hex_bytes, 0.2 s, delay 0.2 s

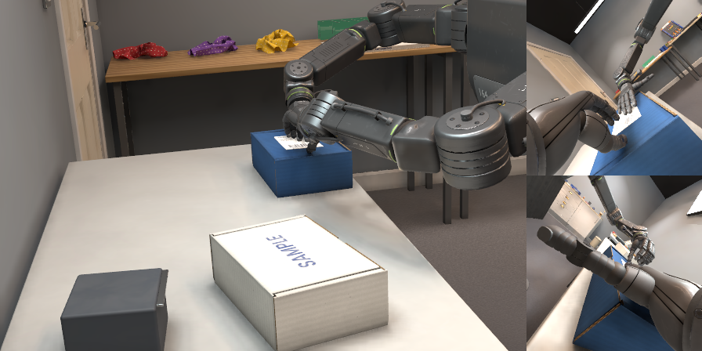R 72 438 1591, -1 93 -36, 0 -36 -93, 81, tips 103 1 27, 23 123 79, 5 129 86, -11 121 82, -32 104 71. L 61 374 1436, -13 81 58, 17 59 -79, 24, tips 13 -22 105, 17 -59 106, 4 -59 106, -10 -59 103, -23 -61 92. Base. Camera 1270, -2 29 96, 100 7 0

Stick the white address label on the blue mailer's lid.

7DD77A77A8008008000008008008007FC7F48097E185D7827E97F680E8008008008007D47CC8008008007FD800800800800800800800800800800800800800800800800800800
